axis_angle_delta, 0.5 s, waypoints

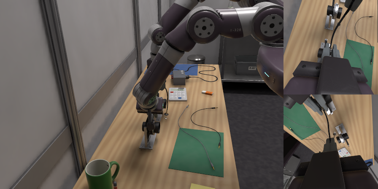R 526 -31 206, -3 -9 -99, 93 -38 1, 3. L 549 58 124, 1 -68 -73, -100 0 -1, 12. Base. Camera 397 925 632, 20 -88 -43, -98 -20 -5

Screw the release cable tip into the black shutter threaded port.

right position: 0.1 0.0 0.0; gripper: 0.0
left position: 0.0 0.6 0.8; rotation: -0.15 -0.49 0.86 4.1; gripper: 1.2
base: 0.0 0.0 0.0
